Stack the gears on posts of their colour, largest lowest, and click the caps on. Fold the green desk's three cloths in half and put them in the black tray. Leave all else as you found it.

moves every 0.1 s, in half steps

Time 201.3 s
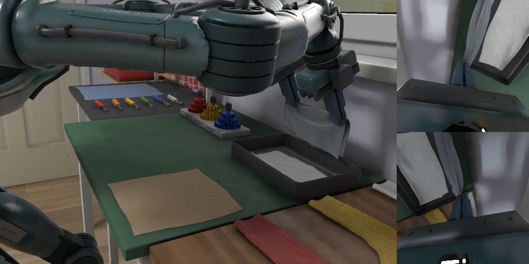C518 R575540423542588521578453540002e513502347 L560541455542588521421547460003e469497474

hold
R500504500 L500504500
R499508501 L500508500
R499512501 L499512499
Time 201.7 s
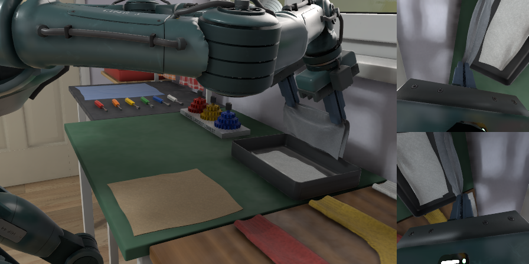C518 R575541423542588521578453540002e513502347 L560542455542588521421547460003e469497474

R497516500 L499516499
R497524500 L497522500
R497528500 L497528500
R496528499 L496528499
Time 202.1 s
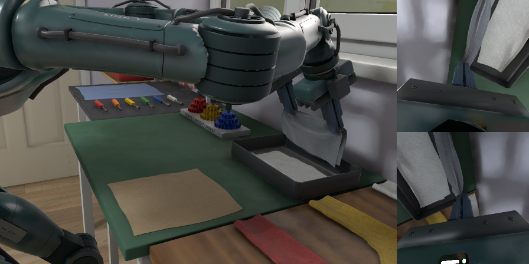C518 R574546423542588521579453540002e513505347 L559547455542588521421547460003e468499475

R494526497 L496528496
R493528496 L493526496
R490526496 L491526495
R488526495 L488526495
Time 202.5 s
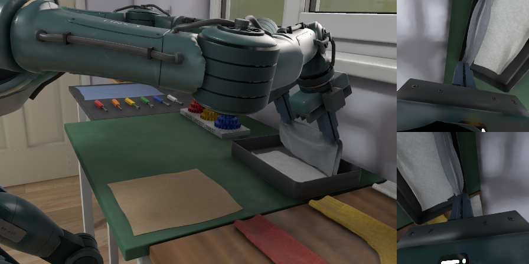C518 R573551422542588521579453540002e512507346 L558552454542588521421547460003e468503476

R487524494 L487524494
R485524492 L485522492
R485522492501500501500 L485522492
R484522491 L484522494
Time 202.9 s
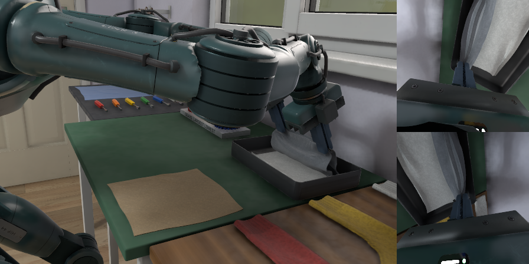C518 R570557421542588522579453540002e511510343 L555558452542588521421547460003e467505478

R484520491 L483520492
R481520491 L481520491
R481520491 L481520491
R481520491 L481520491
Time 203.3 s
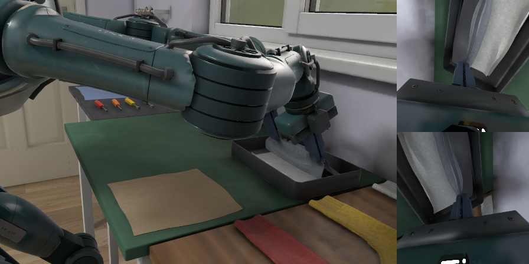C518 R566561419542588522579453540002e510512339 L551562450542588521421547460003e466508481

R481518491 L482518490
R480518490 L482518490e498500509
R481518488e495500485 L480518490e499500510
R481516491 L480516490e496504510
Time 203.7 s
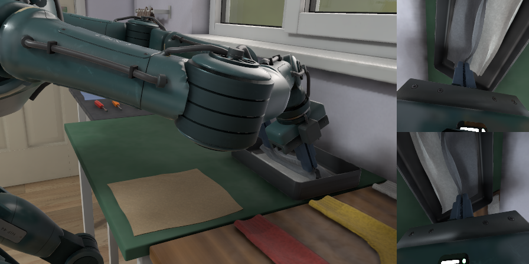C518 R562565416542588522579453540002e509513336 L547566448542588521422547460003e466509483

R481514491 L480516490e496510507
R482516490 L483514492
R487510494 L487510494
R490508496 L491508495
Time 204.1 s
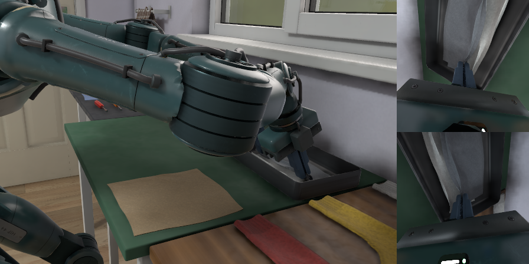C518 R558568415542588522579453540002e508514333 L543569446542588521421547460003e465511485

R493506496 L494504497
hold
L500500500
hold
hold
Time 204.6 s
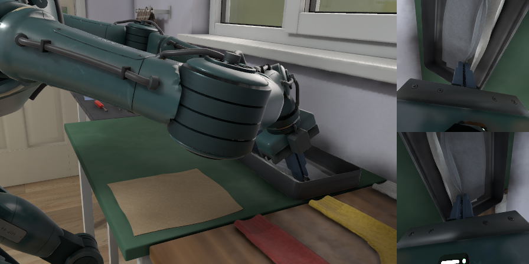C518 R557569414542588522579453540002e508514333 L543570446542588521421547460003e465511485

R500498500 L499500499
R499498499 L494500497
R494498497499498499500 L493500496
R493498496 L493500496
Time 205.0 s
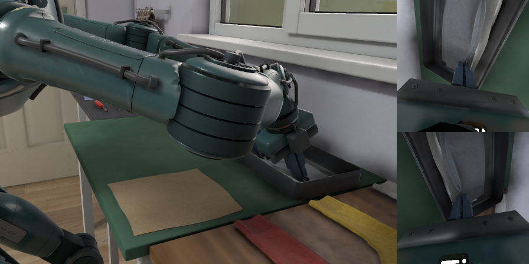C518 R557568414542588521578453541002e508514332 L541570445542588521421547460003e465511485

R493498496 L494500497
R493500496 L494500497
R494500497 L494498497
R497500497 L494498497
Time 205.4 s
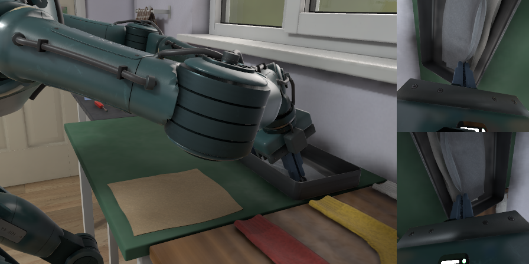C518 R555568413542588521578453541002e507514331 L540569445542588521421547460003e465511486

hold
R499500499
hold
hold
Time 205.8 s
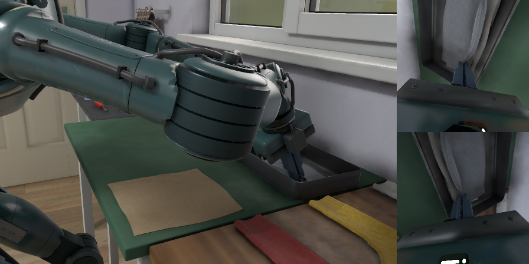C518 R555568413542588521578453541002e507514331 L540569445542588521421547460003e465511486

R503496503500500500517 L504498501500502500517
R507494504 L507494501
R507492504 L506492503
R504492501 L504492501
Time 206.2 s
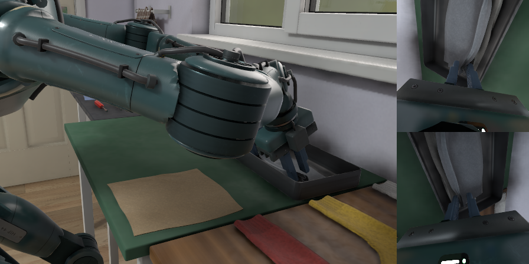C518 R556567413542588521578453541019e508514331 L541568445542588521421547460020e465511486

L503496503
hold
hold
R500498500 L497498500
R497492500 L496492499
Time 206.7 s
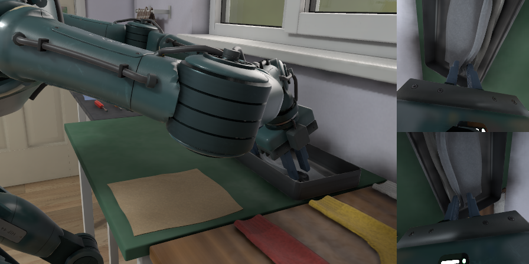C518 R556566413542588521578453541019e508513331 L541568445542588521421547460020e465510486

R494486497 L494484497
R491480495499502501503 L491480495501498501503
R490474493499502504500 L488476495500498503500
R488472495497500506500 L488470492497500506500
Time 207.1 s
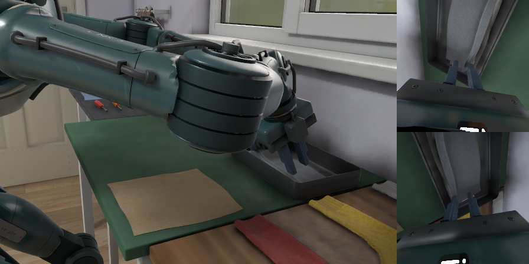C518 R555562413541589521579454540022e508512330 L539564444541589521421546460023e465508486

R488470495496500507500 L490468496496500507500
R490470496495500509500 L490470496495500509500
R491474498495500509500 L490474496496498507500
R493480496496500507500 L493478496497498506500
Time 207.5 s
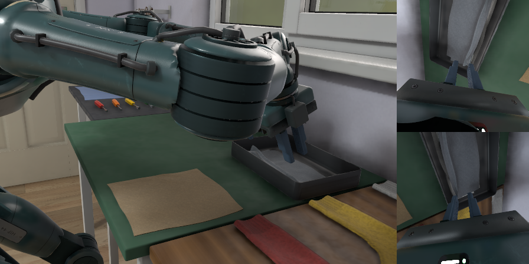C518 R552556412536592518582460542022e508509331 L537557443536591519419541458023e465505487

R496484496499500504500 L496486496497500506500
R497490497499500504500 L499492499
hold
hold
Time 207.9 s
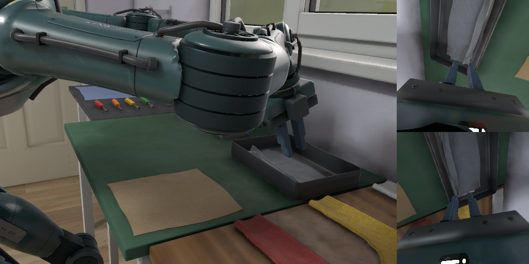C518 R551554411533593517583463542022e509508331 L537555443534593518418538458023e465504486

L499500499
hold
hold
R493500496 L494500497500500503500
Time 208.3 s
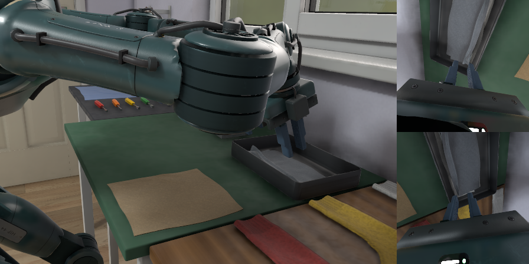C518 R552554411533593517583463542022e509508331 L536555443534592518418538458023e465504486

R484500491499500501500 L485500492499500504500
R474500484497500506500 L474500484497500506500
R465502479495500509500 L462502479496500507500
R452502473493502510500 L449502473495500509500
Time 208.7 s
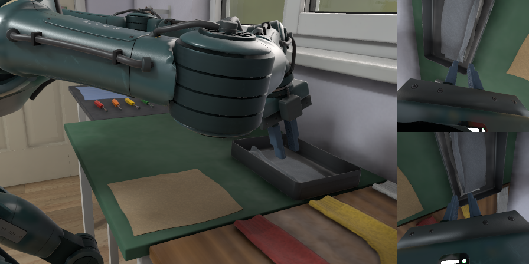C518 R547554409531594516584466543022e508507329 L532555440531594516416535457023e465505487

R439502466494502513506 L439502466492500512506
R429502460495500514500 L427502461492500515500
R421502456492500517506 L421502456492500517505
R418502453490500518500 L420502454491500519500
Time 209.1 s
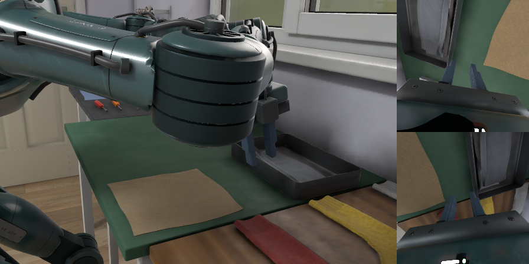C518 R531555400520597510587477544033e504507321 L516555431520597511413523455033e464507488

R418500453491500516505 L417502455491500519505
R418500453492500517500 L416502453492500517500
R418502453491500519504 L417504452492500517504
R420510454491500519500 L420508454491500519500e502516491
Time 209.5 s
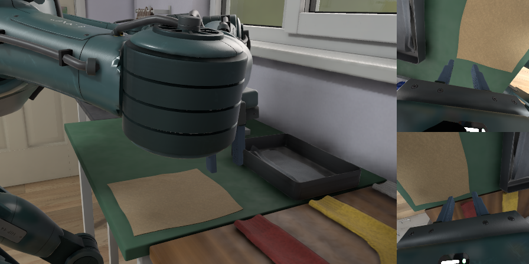C518 R514555390508600504589491545042e500507314 L498556421508600505411509454042e464512487

R423518457491500516500e480502471 L424518458491500516500
R439534466495500512500 L442534469493500510500
R462546479 L462546479
R481550488 L481550488
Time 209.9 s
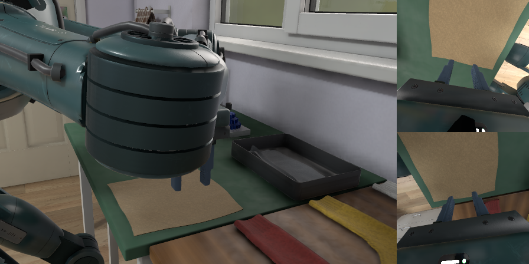C518 R501562383500600500589500545042e495508308 L486563414500600500411500454042e464517486

R493542496 L494542495
R499530499 L499530499
R500520500 L500518500
R500510500 L500510500
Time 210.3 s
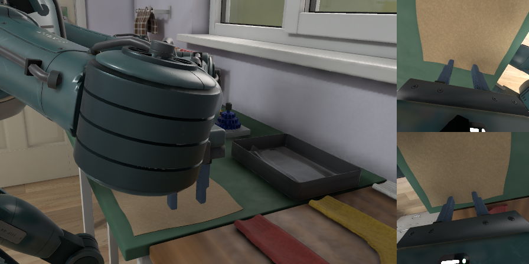C518 R500569382500600500589500545042e495511307 L485569414500600500411500454042e463520485

hold
hold
hold
R501502499 L500502500
R503506500 L501506501
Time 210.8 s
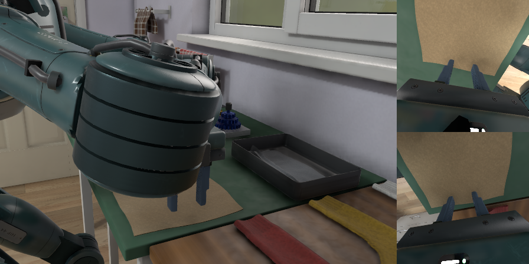C518 R500569382500600500589500545042e495511307 L485570414500600500411500454042e463521485

R504510498 L503510500
R504512498 L501512499
R506514497 L500514500
R506514497 L500514500
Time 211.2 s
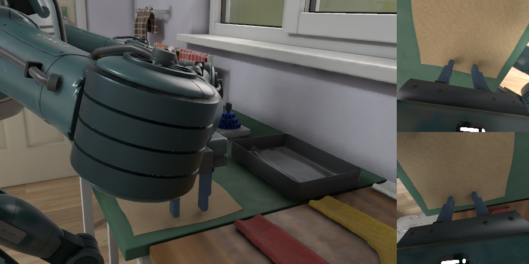C518 R501572382500600500589500545042e494512307 L485573414500600500411500454042e463522485

R504510498 L500510500
R501506499 L501506499
hold
L500502500
hold
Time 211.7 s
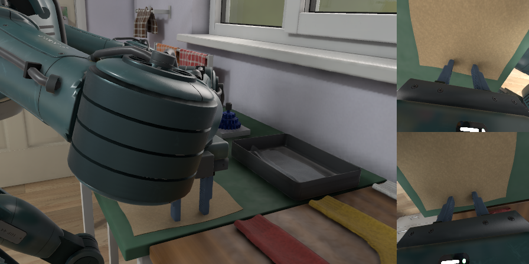C518 R502573381500600500589500545042e494512307 L485574414500600500411500454042e462523485

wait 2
R500504500 L500502500
R500506500 L500506500
R500508500 L500508500
L500510500
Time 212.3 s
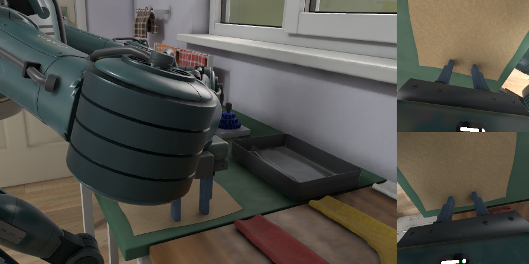C518 R502573382501600501589499545042e494512307 L485575414500600500411500454042e462523485

hold
R500508500499500501500 L500508500
hold
R500506500
L500506500
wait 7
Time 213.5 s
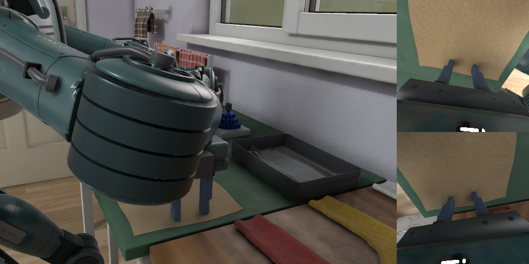C518 R502573382501600500589499545042e494512307 L485575414500600500411500454042e462523485

R500508500500500500500 L500508500
hold
R500506500
L500506500
hold
hold
L500508500
R500508500
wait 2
R500508500500500500495 L500508500500500500495
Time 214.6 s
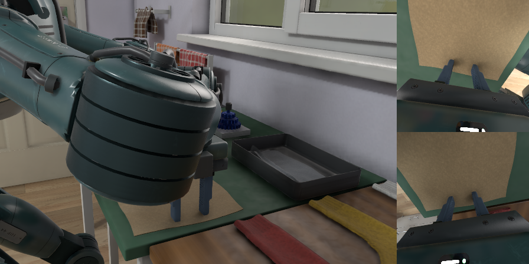C518 R502573382501600500589499545042e494512307 L485575414500600500411500454042e462523485

R500506500
hold
L501506501
R503508500500500500494 L501506501500500500494
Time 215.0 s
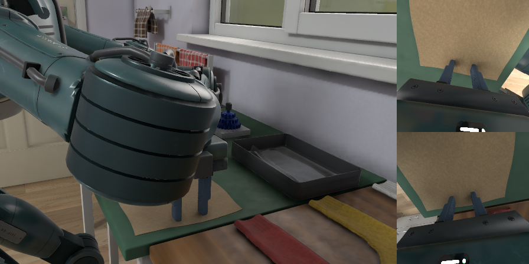C518 R502573382501600500589499545037e494512307 L485575414500600500411500454038e462523485

hold
R500506500 L500508500
hold
R500506500499500501495 L500508500501500501494
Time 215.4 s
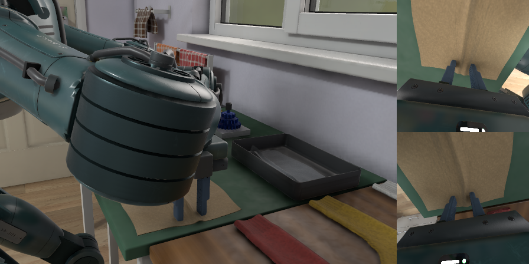C518 R502573382501600500589499545032e494512307 L485575414500600500411500454032e462523485

R500508500
R501508499500498500497 L501506501
hold
R499506499499500501496 L500508500500500500494
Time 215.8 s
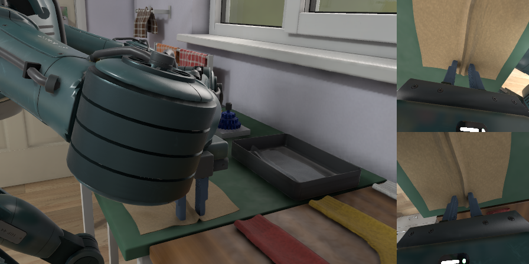C518 R502573382501600501589499546025e494512307 L485575414500600500411500454027e462523485

hold
R501508499500500500500
hold
R501508499500500500494 L500506500500500500495
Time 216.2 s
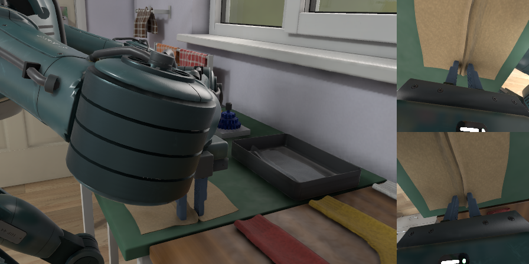C518 R502573382501600501589499546021e494512307 L485575414500600500411500454021e462523485

hold
L501508501500500500497
R500506500
R500506500499500501494 L501508501499500501496
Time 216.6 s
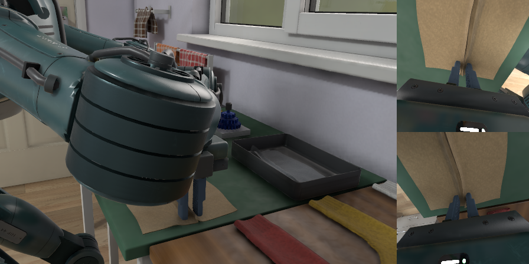C518 R502573382501600501589499546016e494512307 L485575413500600500411500455015e462523485

R501508499
L500506500500500500500
hold
R499506499500500500497 L500508500500500500497
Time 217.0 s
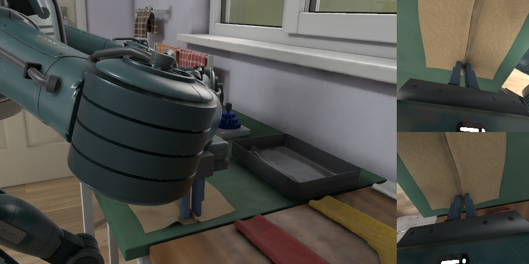C518 R502573382501600500589499546011e494512307 L485575414500600500411500454011e462523485

hold
R499508499 L499508501500500500497
L499506501
hold
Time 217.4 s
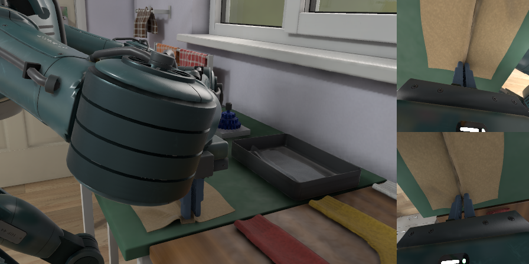C518 R502573382501600501589499546007e494512307 L485575414501600500411500455003e462523485

L499508501
hold
L499508501501500501490
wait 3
R499506499 L499506501
hold
R499508499 L499508501
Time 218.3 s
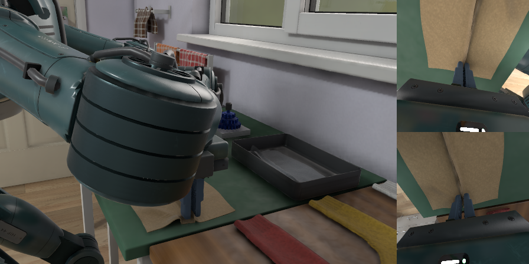C518 R502573382501600501589499546007e494512307 L485575414500600500411501455003e462523485

hold
hold
hold
hold
hold
hold
R499506499 L499506501
hold
R499508499 L499508501
hold
hold
hold
hold
hold
R499506499
L499506501
R499508499
L499508501
hold
hold
hold
hold
hold
hold
R499506499 L499506501
hold
R499508499 L499508501
hold
hold
hold
hold
hold
R499506499
L499506501
R499508499
L499508501
hold
hold
hold
hold
hold
hold
R499506499
L499506501
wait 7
R500500500500500500500
